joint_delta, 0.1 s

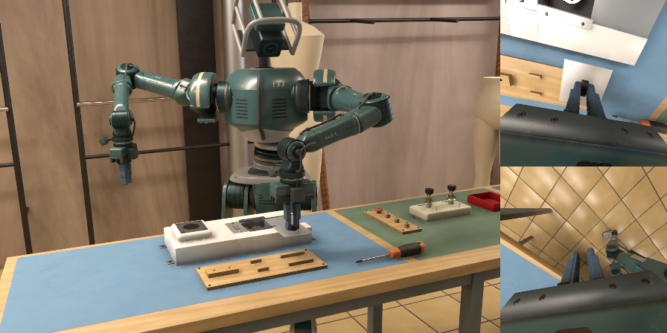R joints 38 111 -60 127 -89 64 114, 262 -446 137, 1 0 -100, -100 6 -1, 16. L joints 87 30 -104 85 89 -74 85, 510 143 87, 1 0 -100, -50 87 -1, 12. Torso joints 459. Base. Camera 1797 281 556, -96 -19 -23, -18 98 -3

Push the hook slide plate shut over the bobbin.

R502503503501504503499500 L517529489642474494620488 T497 B500500500
